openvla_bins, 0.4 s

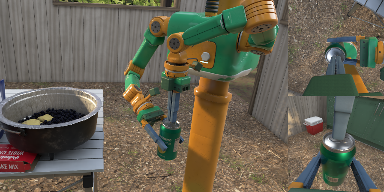R 87 147 805, 56 68 -47, -76 19 -62, 64. L 85 65 785, -4 92 38, -63 -32 70, 2. Camera 508, 5 -93 -37

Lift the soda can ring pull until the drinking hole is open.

128 128 128 128 128 128 175 127 128 127 134 131 121 0
